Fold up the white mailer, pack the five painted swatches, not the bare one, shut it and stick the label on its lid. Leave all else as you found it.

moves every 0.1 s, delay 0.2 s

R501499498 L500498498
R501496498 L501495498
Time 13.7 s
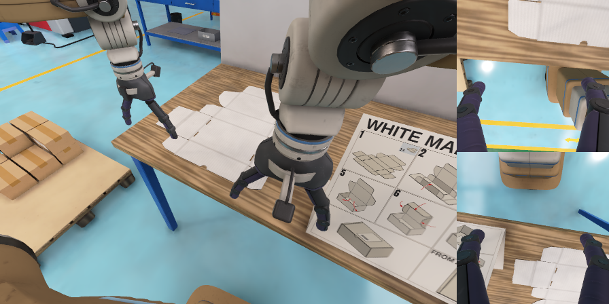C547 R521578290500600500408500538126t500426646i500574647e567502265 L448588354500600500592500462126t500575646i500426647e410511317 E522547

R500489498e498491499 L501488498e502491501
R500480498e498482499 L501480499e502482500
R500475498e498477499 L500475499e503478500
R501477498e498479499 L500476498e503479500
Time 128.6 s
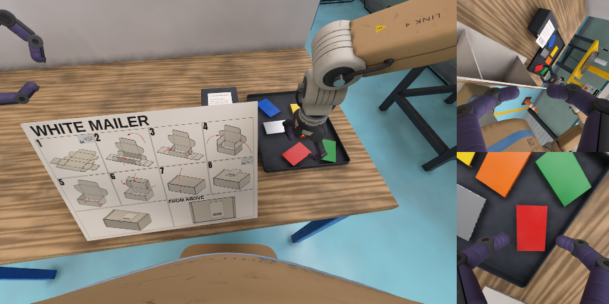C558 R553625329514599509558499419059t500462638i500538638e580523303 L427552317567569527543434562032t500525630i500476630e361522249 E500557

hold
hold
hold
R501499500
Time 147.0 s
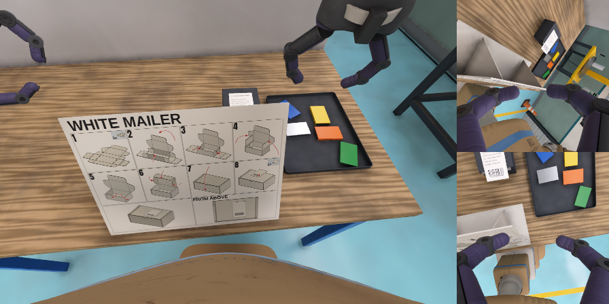C557 R539555317502599517599500486060t500462638i500538638e584479275 L427552318567569527543434562032t500525630i500476630e361523249 E500557

hold
hold
hold
hold
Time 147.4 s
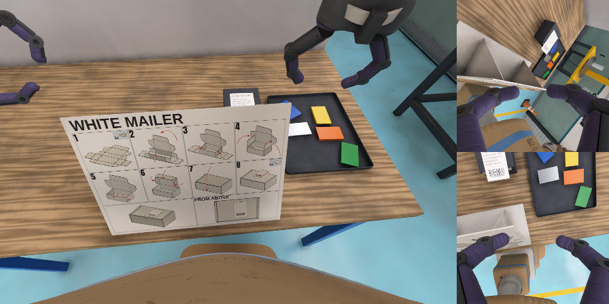C557 R539555317502599517599500486060t500462638i500538638e584479275 L427552318567569527543434562032t500525630i500476630e361523249 E500557

R524503504500502500500
R546508509500505500500
R550519510500505500500
R542529509500504500500
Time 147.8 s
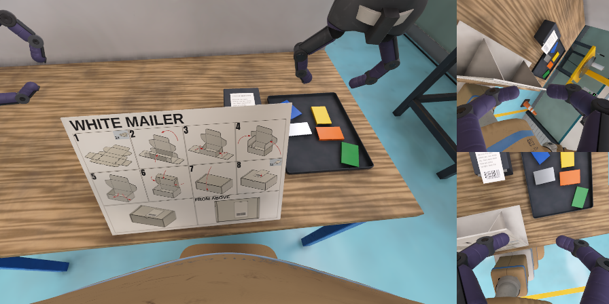C557 R549557319503599517598500483060t500462638i500538638e592481275 L427552318567569527543434562032t500525630i500476630e362523250 E500557

R536538508501504500500
R533542506501503499500
R533544506500503499500e521524509
R533544506500503500500e519524508
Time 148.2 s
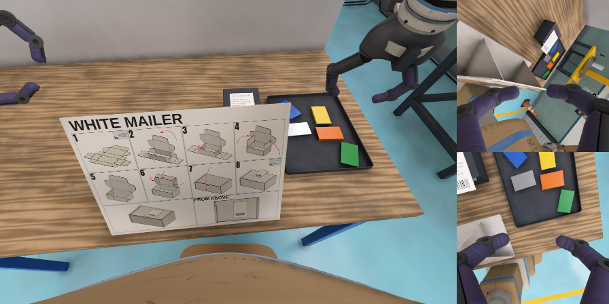C557 R565573323504599517597500477060t500462638i500538638e604490278 L427552318567569527543434562032t500525630i500476630e361523249 E500557

R534545506501503500500e521529508
R532543506501503500500e522535508
R532543507501503500500e522537506
R532544507501503500500e520538504
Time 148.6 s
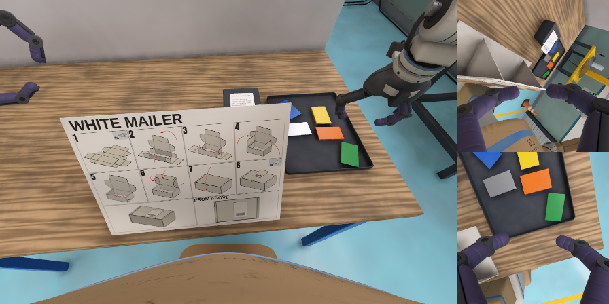C557 R579592326504599516596500473060t500462638i500538638e613503281 L427552318567569527543434562032t500525630i500476630e361523249 E500557

R530544506501503500500e516536503
R527544506e513539503
R517548503501501500500e510544504
R506549501
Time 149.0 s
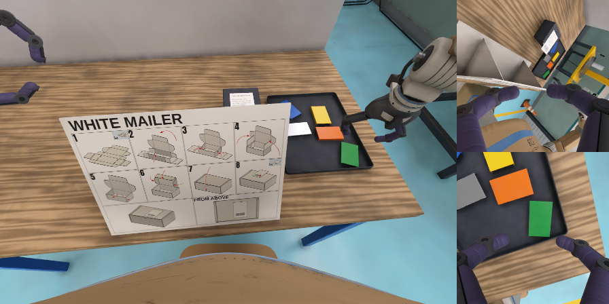C557 R592613329505599515595500469060t500462638i500538638e620519283 L427552317567569527543434562032t500525630i500476630e361523249 E500557

R501531499
R499510499
hold
R499498500501500500500
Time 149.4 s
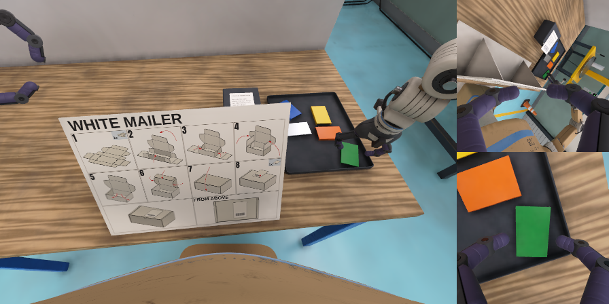C558 R593626329505599516595500469059t500462638i500538638e621529284 L427552317567569527543434562032t500525630i500476630e361523249 E500557

R500499500
R501503499
R502508498500498500500
R502513498
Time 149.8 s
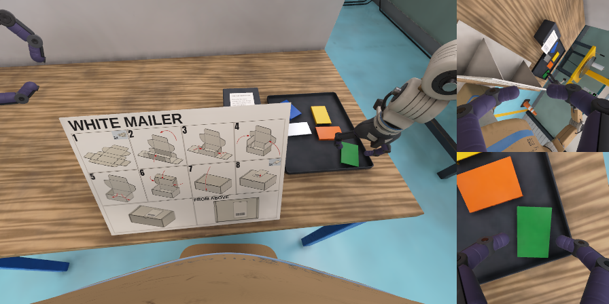C557 R593627329505599516595500469059t500462638i500538638e621529284 L427552317567569527543434562032t500525630i500476630e361523249 E500557

R501515499
R500509499
hold
hold
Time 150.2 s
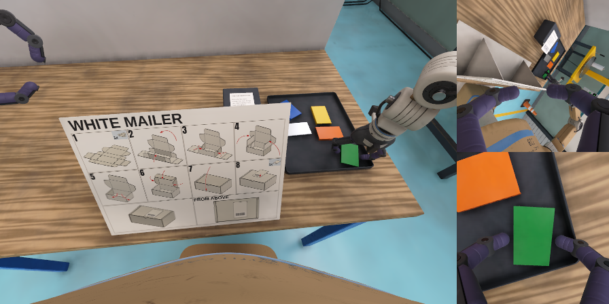C557 R593632329505599516596500470058t500462637i500537638e621532285 L427552318567569527543434562032t500525630i500476630e361523249 E500557

hold
R502505499t500509495i500489493
R502509500t500512493
Ri500490494
Rt500500501i500503501
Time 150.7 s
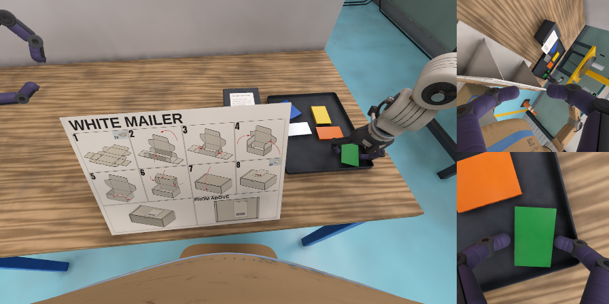C557 R593633330505598517595500470045t500468633i500530633e621533286 L427552318567569527543434562032t500525630i500476630e361523250 E500557

R503504498t500498504i500499501
Rt500500504i500496501
Ri500495500
Rt500503499i500494496
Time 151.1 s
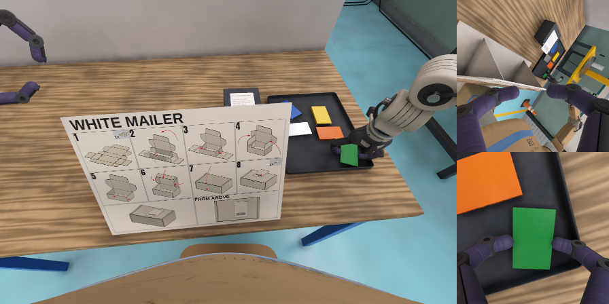C557 R594633330505598517595500470047t500467633i500531633e621533286 L427552318567569527543434562032t500525630i500476630e361522250 E500557

hold
hold
Rt500506496i500494498
hold
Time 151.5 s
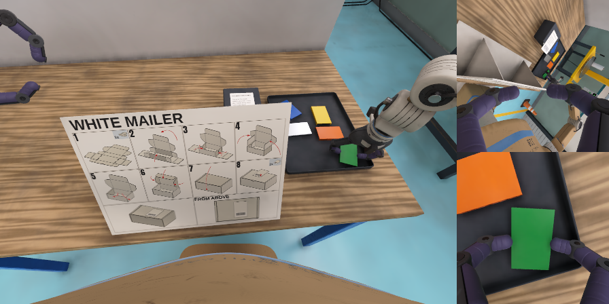C557 R593633330505598517595500470045t500467632i500529630e621533286 L427552318567569527543434562032t500525630i500476630e361522250 E500557

R503499498
R503495498
R502490498
R500485498
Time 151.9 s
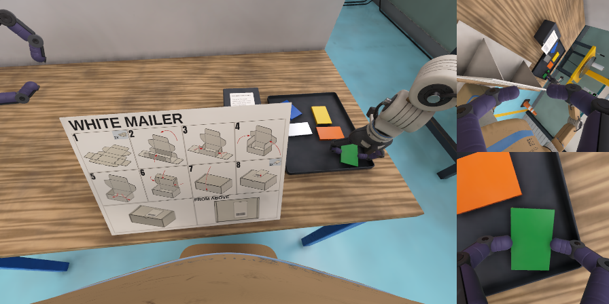C558 R594633330506599516595500470044t500468630i500529630e620533285 L427552318567569527543434562032t500525630i500476630e361522249 E500557

R500469499t500506499i500492498
R499455499
R492451497500498500500
R485452496500496500500
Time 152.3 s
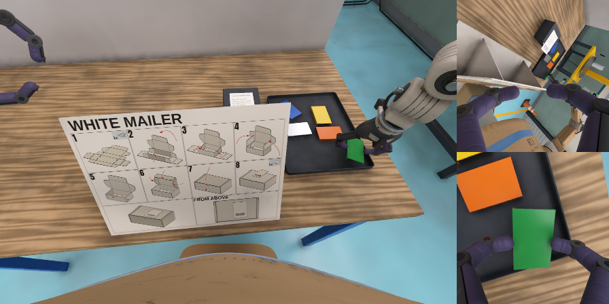C558 R594621329505598517596500470043t500470630i500530631e622527283 L427552317567569527543434562032t500525630i500476630e361523249 E500557

R478454494499494500500
R473456493499492500500e487471503
R470457492499492500500e482465503
R470456492499492499500e479464502
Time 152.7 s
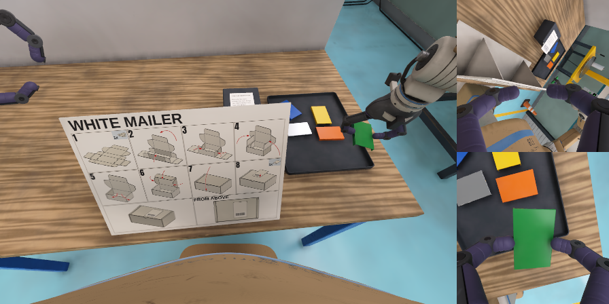C558 R583600327503598518598501480043t500470630i500530631e620516282 L427552318567569527543434562032t500525630i500476630e361523249 E500557

R471457492500492499500e478464499
R470457492500492500500e478465496
R470457491499492501500e477466494
R471457491499491500500e476467492
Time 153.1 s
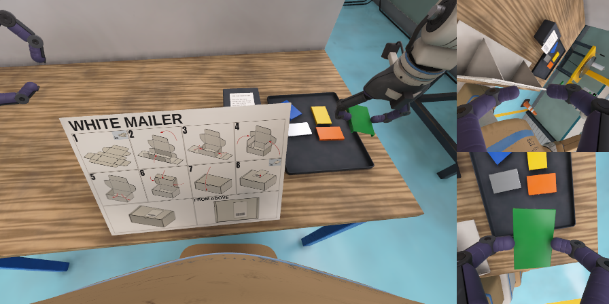C557 R570581324501598518600500492043t500470630i500530631e612500281 L427552317567569527543434562032t500525630i500476630e361523249 E500557

R471457492499491500500e476471492
R470458492499492500500t500504499i500490496e476475492
R468464492499491500500e473475490
R464471491500489501500e471478492
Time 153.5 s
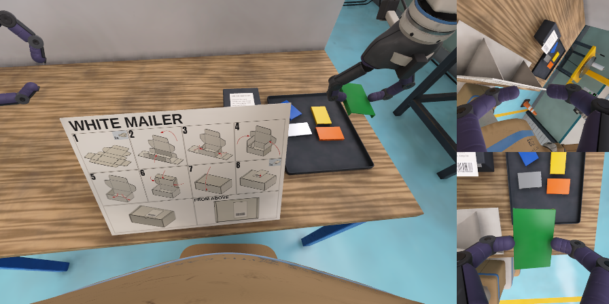C557 R559566322500598518600500503043t500470630i500530631e602488277 L427552318567569527543434562032t500525630i500476630e361523249 E500557

R458480489500487501500e471485498
R458488488500487500500
R474495492500492500500
R492498497500497501500
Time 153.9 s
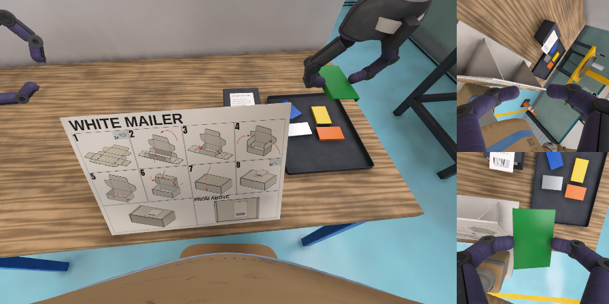C557 R540556317497598517597499523043t500470630i500529631e590480275 L427552318567569527543434562032t500525630i500476630e361523249 E500557

hold
hold
hold
B501503503
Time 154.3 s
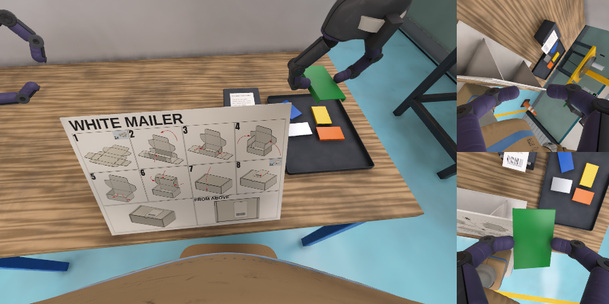C557 R539556317496598517597500524043t500470630i500529631e589480275 L427552318567569527543434562032t500525630i500476630e361522249 E500557

B502510507
B502518512
B503525517
B504531522
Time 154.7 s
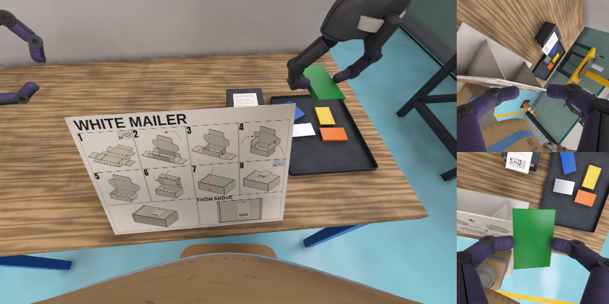C557 R539557317495598517597500524043t500470630i500529631e589480274 L427552318567569527543434562032t500525630i500476630e362523250 E500557

B505538527
B506545531
B507550535
B507554538
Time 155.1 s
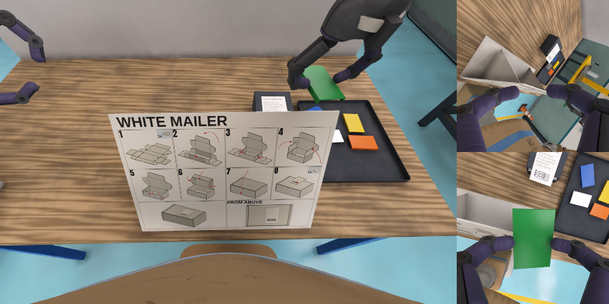C557 R539557317496598517597500524043t500470630i500529631e591480274 L427552318567569527543434562032t500525630i500476630e364523251 E500557

B507560542
B508564544
B508566546
B508570549
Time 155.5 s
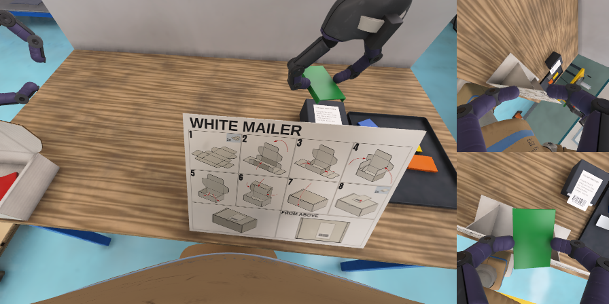C557 R539556317496598517597500524043t500470630i500529631e589480275 L427552317567569527543434562032t500525630i500476630e361523249 E500557

B508572550
B508573551
B508572550
B508572550
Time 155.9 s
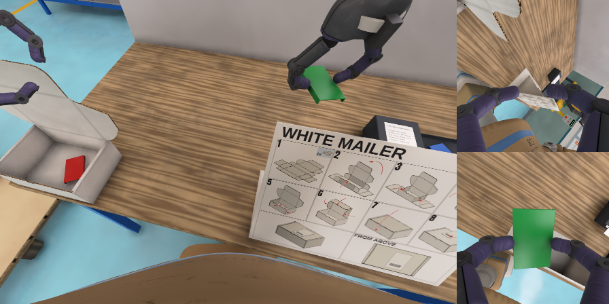C558 R539556317496598517597500524043t500470630i500529631e589480275 L427552317567569527543434562032t500525630i500476630e361523249 E500557

B508569549
R503499498 B508569548
B508564545
B507561543
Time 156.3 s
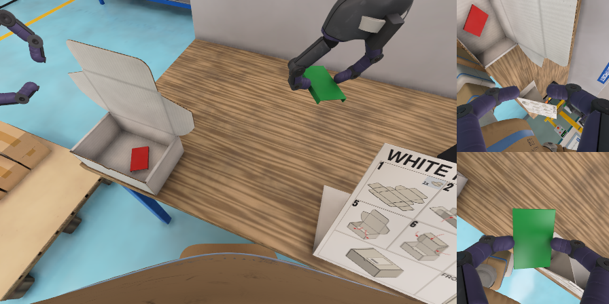C558 R539556317496598517597500524043t500470630i500529631e589480275 L427552317567569527543434562032t500525630i500476630e361523249 E500557

B506556539
B506552536
B506546532
B506540528
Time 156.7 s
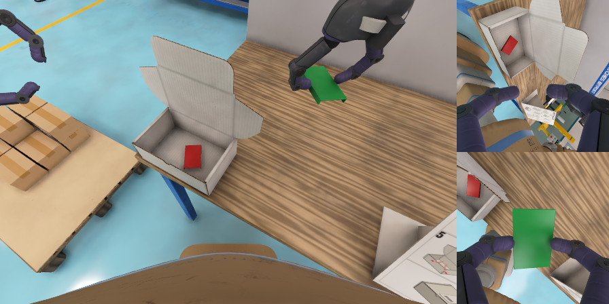C558 R539556317496598517597500524043t500470630i500529631e590480275 L428552317567569527543434562032t500525630i500476630e362523249 E500557

B505533523
B504526518
B503520514
B501512508
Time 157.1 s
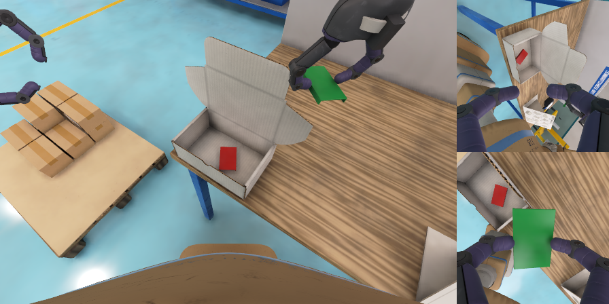C558 R539557317496598517597500524043t500470630i500529631e590480275 L428552317567569527543434562032t500525630i500476630e362522249 E500557

B500505503
hold
hold
hold
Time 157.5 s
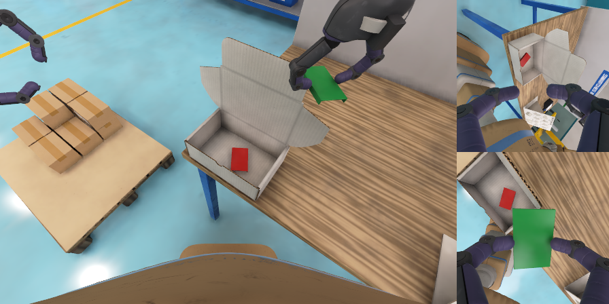C557 R539557317496598517597500524043t500470630i500529631e589480275 L428552318567569527543434562032t500525630i500476630e361522250 E500557

hold
hold
hold
hold
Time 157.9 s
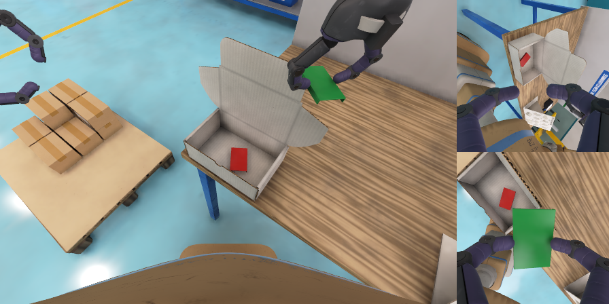C557 R539557317496598517597500524043t500470630i500529631e589480275 L427552318567569527543434562032t500525630i500476630e361523249 E500557

hold
hold
R485515497500494500500
R469530495500488500500
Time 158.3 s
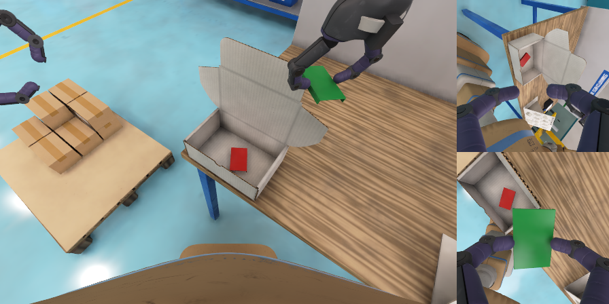C557 R539557317496598517597500524043t500470630i500529631e589480275 L427552318567569527543434562032t500525630i500476630e361523249 E500557

R462536494500485500500
R463537494500485500500
R469538499500489501500
R474542504500493501500
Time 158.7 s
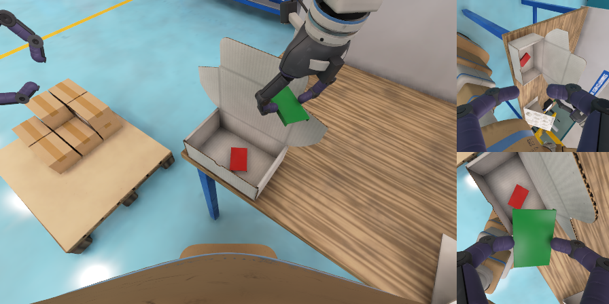C557 R522574315493599515590499544043t500470630i500529631e578486284 L427552318567569527543434562032t500525630i500476630e361523249 E500557

R478545509
R481546513
R484548513
R486549513
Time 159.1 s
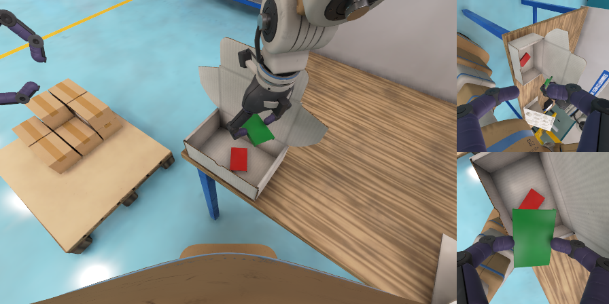C557 R513591319492599514588500548043t500470630i500529631e566498294 L427552318567569527543434562032t500525630i500476630e361522249 E500557

R492549512e481534513
R498551511
R501551507
R501550504
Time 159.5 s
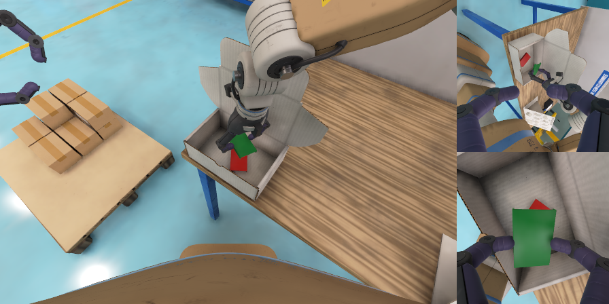C558 R509613325492599514588500548043t500470630i500529631e558513300 L428552317567569527543434562032t500525630i500476630e362523249 E500557

R502535502e497532506
R502520500e501523504
R502507499e502511502
R501501499
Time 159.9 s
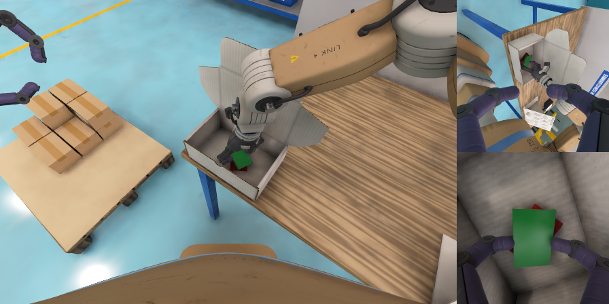C558 R509629326492599514588500548043t500470630i500529631e556526302 L428552317567569527543434562032t500525630i500476630e361522249 E500557

hold
hold
hold
hold
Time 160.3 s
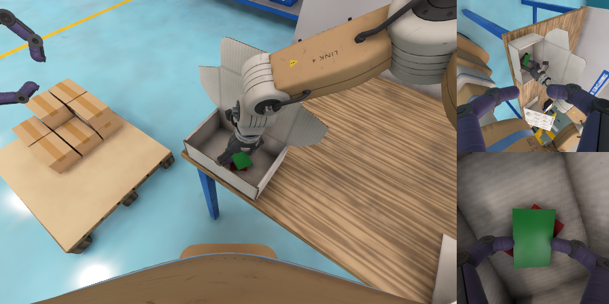C558 R509630326492599515588500548043t500469630i500529631e556527303 L427552317567569527543434562032t500525630i500476630e361522249 E500557

Rt500502500i500495498
Rt500501500i500500501
Rt500498500i500502500
R501499499t500496501i500505502
